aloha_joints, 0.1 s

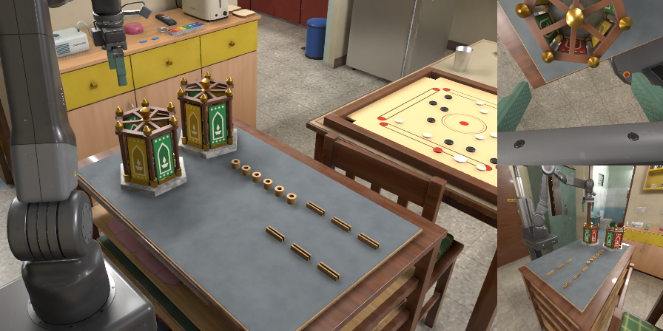R joints -53 26 73 0 81 72, 407 355 344, 0 0 -100, -32 -95 0, 105. Torso joints 505. Base. Camera -136 -717 830, 57 61 -55, 74 -68 0
[-0.929, 0.452, 1.276, -0.004, 1.414, 1.259, 0.95, 0.505, 0.000, 0.000, 0.000]

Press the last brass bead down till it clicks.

[-0.936, 0.452, 1.278, 0.000, 1.412, 1.265, 0.95, 0.505, 0.000, 0.000, 0.000]
